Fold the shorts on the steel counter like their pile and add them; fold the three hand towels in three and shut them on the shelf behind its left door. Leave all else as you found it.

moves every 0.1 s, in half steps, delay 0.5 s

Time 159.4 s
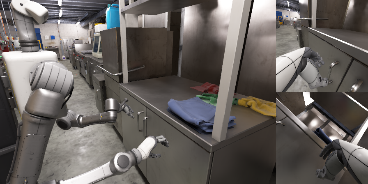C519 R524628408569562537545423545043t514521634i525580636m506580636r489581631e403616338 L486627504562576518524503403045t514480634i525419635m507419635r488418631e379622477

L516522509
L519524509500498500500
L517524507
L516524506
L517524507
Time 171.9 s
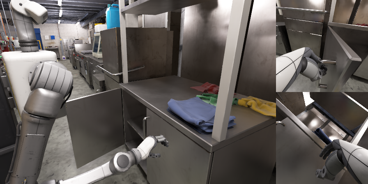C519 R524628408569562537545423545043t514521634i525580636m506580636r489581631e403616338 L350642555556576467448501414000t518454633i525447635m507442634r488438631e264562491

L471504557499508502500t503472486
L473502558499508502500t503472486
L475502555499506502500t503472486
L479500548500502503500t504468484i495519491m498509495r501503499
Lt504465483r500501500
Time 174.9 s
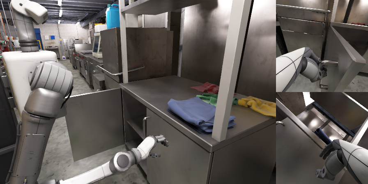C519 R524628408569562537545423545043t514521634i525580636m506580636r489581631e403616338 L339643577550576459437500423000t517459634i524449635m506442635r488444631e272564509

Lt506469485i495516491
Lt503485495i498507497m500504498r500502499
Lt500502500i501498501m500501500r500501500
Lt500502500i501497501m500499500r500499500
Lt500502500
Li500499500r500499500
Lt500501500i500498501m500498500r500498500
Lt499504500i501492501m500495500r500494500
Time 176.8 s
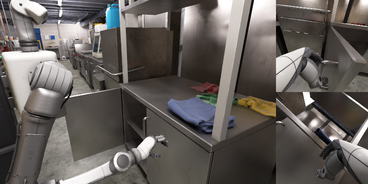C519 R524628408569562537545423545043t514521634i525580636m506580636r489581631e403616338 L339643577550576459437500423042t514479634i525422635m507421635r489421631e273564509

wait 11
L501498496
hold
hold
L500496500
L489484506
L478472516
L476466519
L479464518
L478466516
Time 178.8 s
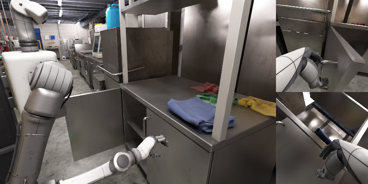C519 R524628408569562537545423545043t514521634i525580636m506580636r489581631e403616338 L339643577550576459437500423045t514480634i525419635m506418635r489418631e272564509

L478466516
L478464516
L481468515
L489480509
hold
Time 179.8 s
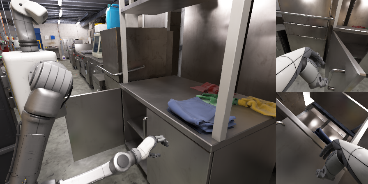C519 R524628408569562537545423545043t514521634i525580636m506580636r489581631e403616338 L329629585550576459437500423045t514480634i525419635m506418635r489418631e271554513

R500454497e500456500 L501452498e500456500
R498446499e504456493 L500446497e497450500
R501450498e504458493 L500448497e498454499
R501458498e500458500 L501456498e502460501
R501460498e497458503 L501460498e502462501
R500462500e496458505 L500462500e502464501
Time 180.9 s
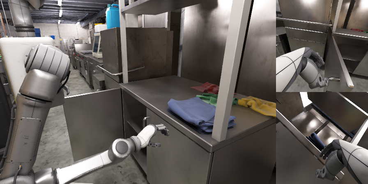C519 R524611408569562537545423545043t514521634i525580636m506580636r489581631e404601337 L329612584550576459437500423045t514480634i525419635m506418635r489418631e270538512

hold
R497462500t500498500i500502500m500502500r500502500 L500478497t500501500i500498500m500499500r500498500
R494424500t500497500m500503500 L500458497
R492408501i500502500r500502500e541478432 L501448496
R493408502t500499500e550476434 L501448496
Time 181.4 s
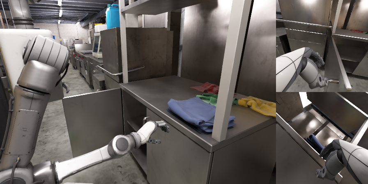C519 R524608408569562537545423545043t514521634i525580636m506580636r489581631e403596338 L329609585550576459437500423045t514480634i525419635m506418635r489418631e271534512

R495410503e556474440 L500450497
R493416505e558478450 L502454494503500500500
R495444512498500499500e545492476 L524468473513498501500
R496476520497502497500e530504502 L548482449524496503500
R497490524494502498500e521512516 L561486437531494504500
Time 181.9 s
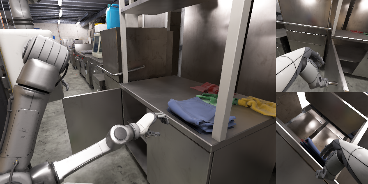C519 R523595409569563537546423545048t513519634i525582636m506583636r489583631e408593329 L329602584550576459436500423047t513481634i525417635m506417635r489417631e269529512

R497496524496502499500e520514520 L564488434533494502500
R497496527496502499500e520514520 L562490435533494502500
R497496527496502499500e521512518 L564490436533494502500
R496494529496502499500 L565490435533494502500
R496496526494502498500 L565490435534494501500
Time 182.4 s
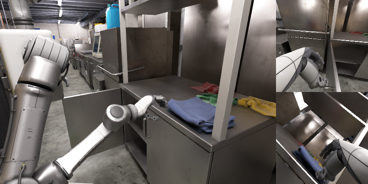C519 R521578412570563535545424546048t513519634i525583636m506583636r489583631e421589319 L334593579549581467438507422048t513481634i525417635m506417635r489416631e263521504

R496496526494502498500 L564492434533496502500
R496496526496502499500 L564490434533496502500
R497496527496502499500 L564492436533494502500
R497496527494502500500 L565492435533494502500e506528500
R497496527494502500500 L565492435533496502500e512534513
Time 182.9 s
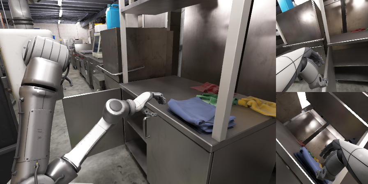C519 R520577419571563531546425548048t513519634i525583636m506583636r489583631e427593325 L351590563547588497442529424048t513481634i525417635m506417635r489416631e257524487

R497494527496502499500 L564492436533496502500
R496496526496502499500 L564494436533494502500
R496496526496502499500 L564494436533494505500e535594499
R496496526496500499500 L564494436533496505500e545602489
R497496524496502499500 L564496436531496504500e552608471
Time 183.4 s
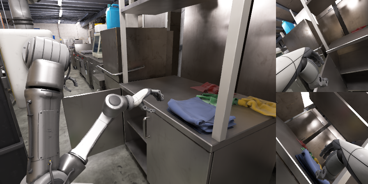C519 R519576426573564526546427551048t513519634i525583636m506583636r489583631e432597332 L368588547544586527445550433048t513481634i525417635m506417635r489416631e257531482

R496494526496502499500 L565496438531496504500e561610458
R497494527494502498500 L565496438531496504500e566602452
R497496527493502499500 L565498438531496504500e569592452
R496496526 L564498442530498502500
R495494527496500502500e523506531 L565496453523498504500
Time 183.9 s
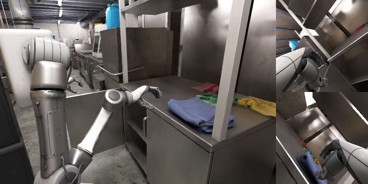C519 R518575434574564521546429554048t513519634i525583636m506583636r489583631e436600341 L384586531539573556446567449048t513481634i525417635m506417635r489416631e266553481

R496490529496498505500 L565496475513500506500
R501488530498494511500 L567496511495504509500
R502486531500490516500 L570494545479506511500e586554514
R501486533500490518500 L572490558472508510500e596552542
R501486533498490520500 L572488558472508510500e602546566
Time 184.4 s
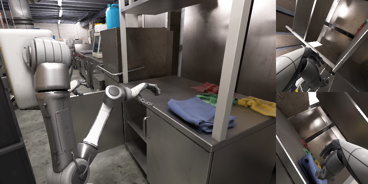C519 R517574441575564516546431556048t513519634i525583636m506583636r489583631e440603350 L402584516533554577447578468048t513481634i525417635m506417635r489416631e284581468

R501484533497488519500 L569488558472508510500e604536581
R499482531498488517500 L569488558469508510500e608522592
R499484531500490518500 L570488556471506512500e608510595
R499484531500490518500 L569488558472506510500e607498594
R499484531498490520500 L570488559472506510500e604488591
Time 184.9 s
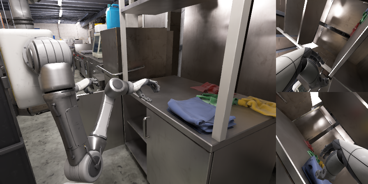C519 R517571450567572519550438560048t513519634i525583636m506583636r489584631e450604360 L420582520530561573440572465048t513481634i525417635m506417635r489416631e308596469

R499482531498490520500 L569488561469506510500
R501482533500490518500 L569488561469506510500
R501484533500488518500 L569488561472506510500
R502486531500490518500 L568488562472506510500
R502486531500490518500 L569488564471506509500
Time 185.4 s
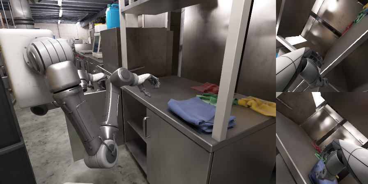C519 R517568459551583524554448566048t513519634i525583636m506583636r489584631e463601372 L440581535527581553430554453048t513481634i525417635m506417635r489416631e336601492

R501484533500490518500 L569488564471504509500
R501484530498490517500 L565490560474504509500
R500490516499494510500 L539492537483502504500
hold
R495496496
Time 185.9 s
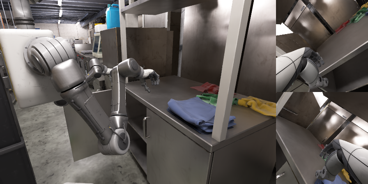C519 R517565468533591527555459572048t513519634i525583636m506583636r489584631e473597384 L459579550519594528422532446048t513481634i525417635m506417635r489416631e362594513

hold
hold
L500500503
R500500500 L500500503
R501502498 L499500504
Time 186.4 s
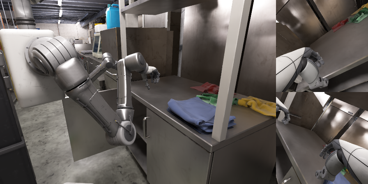C519 R517563475520594528555466576048t513519634i525583636m506583636r489584631e478593391 L472578560513599509418516445048t513481634i525417635m506417635r489416631e377584523

hold
hold
hold
R498494499 L498494499
R498482499e502482501 L498482499e498480506
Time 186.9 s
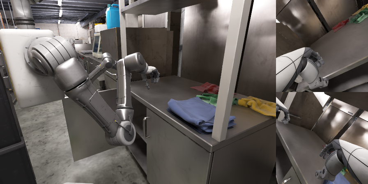C519 R517563475520594528555466576048t513519634i525583636m506583636r489584631e478593391 L472578561514599510419517444048t513481634i525417635m506417635r489416631e376584523

R498466499e500466500 L498466499e498462506
R498452499e503454503 L497452497e503454503
R497444497e509452508 L497444497e507454504
R500448497e506454505 L500448497e507454504
R500456497e502456501 L500454497e503456503
R498460499e498460499 L498460499e500458500
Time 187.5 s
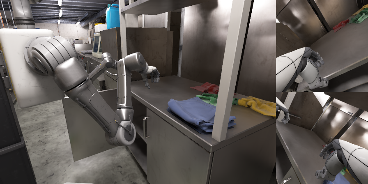C519 R517562475520594528555466576048t513519634i525583636m506583636r489584631e478592391 L472577561514599510419517444048t513481634i525417635m506417635r489416631e376583523

R498458499e500458500 L498458499e503458500
R498458499e500458500 L498458499e503458500
R498460499e498460499 L498460499e501458498
R498470499e492464493 L498470499e497462497
R497484497e494478495 L498484499e497478497
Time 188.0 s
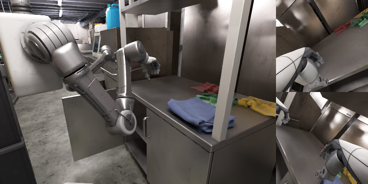C519 R517549475520594528555466576048t513519634i525583636m506583636r489584631e479580392 L472564561514599510419517444048t513481634i525417635m506417635r489416631e376571524

hold
hold
L500496497
hold
hold
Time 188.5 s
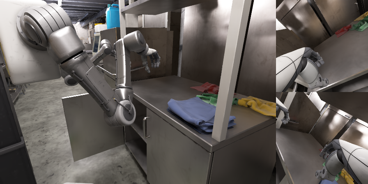C519 R517539475520594528555466576048t513519634i525583636m506583636r489584631e478569392 L472554561514599510419517444048t513481634i525417635m506417635r489416631e376560524

B503501498
B509502495
B517503490
B525505485
L503502503 B532506481
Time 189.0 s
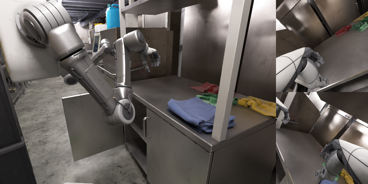C519 R517538475520594528555466576048t513519634i525583636m506583636r489584631e478569391 L472553561514599510419517444048t513481634i525417635m506417635r489416631e376559523

R502500501 B538507477
B543508474
B548509471
B551509469
B553510468
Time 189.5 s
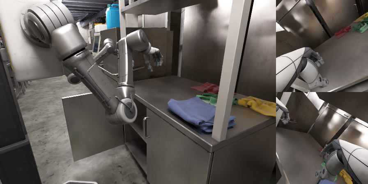C519 R523538476521594527557465575048t513519634i525583636m506583636r489584631e481568394 L480553563515598510417517446048t513481634i525417635m506417635r489416631e383559529

B555510467
B556510467
B554510468
B551509469
B549508470
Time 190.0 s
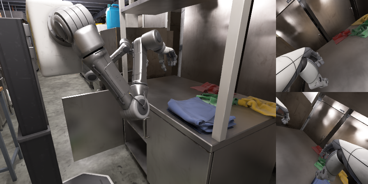C519 R545538480524594525564465569048t513519634i525583636m506583636r489584631e495569402 L511553571515598508412517455048t513481634i525417635m506417635r489416631e411559547

B544508474
B538508477
B532506481
B525505485
B517503489
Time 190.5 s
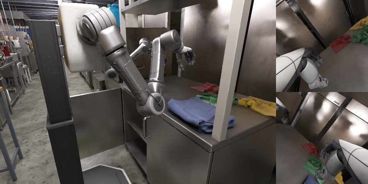C519 R572538482527594522572466560048t513519634i525583636m506583636r489584631e512569410 L549554577516599506408517466048t513481634i525417635m506417635r489416631e447559564

B510502493
hold
hold
hold
hold
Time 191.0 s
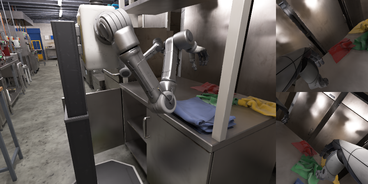C519 R590538481528594520577466554048t513519634i525583636m506583636r489584631e525569415 L575553578516599505405517474048t513481634i525417635m506417635r489416631e471559573

hold
hold
hold
hold
R485522505496500505500 L523522496499498504500
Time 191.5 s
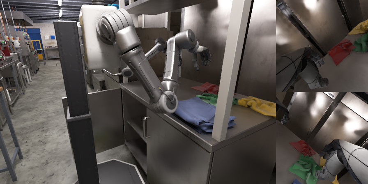C519 R591538480529594519577465553048t513519634i525583636m506583636r489584631e526569415 L578553577517598505405517475048t513481634i525417635m506417635r489416631e475559574

R473548513494498510500 L552548493497498507500
R470558516493498512500 L564558491499496508500
R468558515491498512500 L563556493499496508500
R466556515492498510500 L561556492497496507500
R466556515494498510500 L559556491498496506500
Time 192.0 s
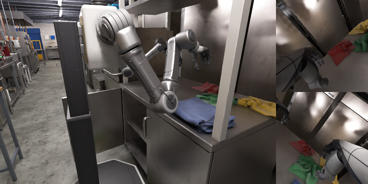C519 R592538480529594519577466553048t513519634i525583636m506583636r489584631e526569415 L578553577517599504405517475048t513481634i525417635m506417635r489416631e475559574

R467554517493498512500e492504482 L559556491500496506500
R467556517491498512500e500500474 L561558492499496508500
R471558514491498512500e490504487 L564556491497496507500
R471552514493498512500 L557552492498496506500
R478532511 L534532496
